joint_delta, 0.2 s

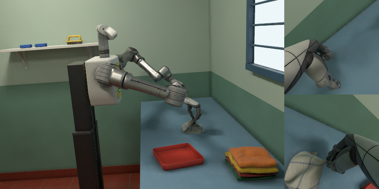R joints 68 24 -84 107 35 -102 120, 598 23 907, 1 -1 -100, 92 -40 1, 0, tips 18 44 133, 25 59 135, 7 62 135, -11 55 131. L joints 51 95 -81 127 34 -40 75, 550 416 963, 0 0 -100, -100 4 0, 73, tips 11 -6 134, 25 -95 136, 7 -95 135, -11 -96 131. Torso joints 766. Base. Camera 312 -1725 1482, -2 98 -22, 100 1 -7

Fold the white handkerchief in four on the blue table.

R523522512525520517466501t500508497i499495498m500498499r500500500 L500500500500500500500501t500500500i500500500m500500500r500500500 B500500500
